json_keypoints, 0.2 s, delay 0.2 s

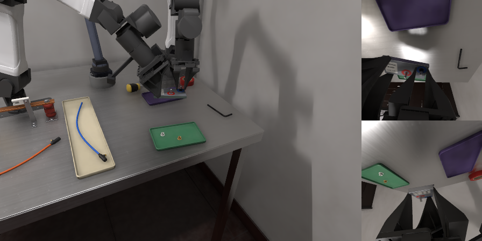R 313 80 89, 30 56 -77, -90 44 -2, 51. L 334 158 96, 26 -15 -95, 43 90 -2, 24. Camera 882 -234 425, -66 49 -57, 56 83 5
{"right": {"points": [277.0, 12.2, 181.2, 344.5, 64.1, 89.4, 280.6, 95.4, 87.8]}, "left": {"points": [302.9, 176.2, 210.3, 343.1, 178.1, 95.2, 324.2, 138.5, 96.3]}}

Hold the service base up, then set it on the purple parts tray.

{"right": {"points": [277.0, 12.2, 181.3, 340.0, 66.3, 89.3, 285.1, 93.2, 87.9]}, "left": {"points": [300.2, 179.2, 225.7, 342.2, 189.4, 109.8, 316.6, 135.3, 111.3]}}
